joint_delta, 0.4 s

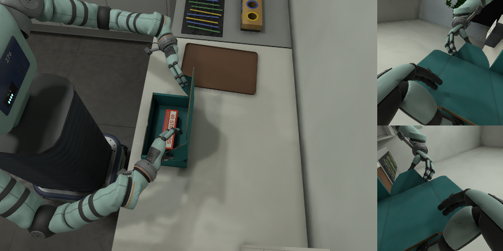R joints 37 27 -5 100 97 -64 -40, 578 -108 196, 55 48 -69, 13 76 63, 66, tips 13 -1 104, 18 78 105, 3 78 106. L joints 38 39 -14 100 103 -52 -44, 579 119 195, 55 -48 -69, -13 76 -63, 66, tips 13 1 104, 18 -78 105, 3 -78 105. Torso joints 229. Base. Camera 627 -389 941, -2 42 -91, 99 10 3

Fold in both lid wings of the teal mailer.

R525512461490532452461496t501505501i500500500m500500500 L530503463493526445465495t501495501i500500500m500500500 B500500500
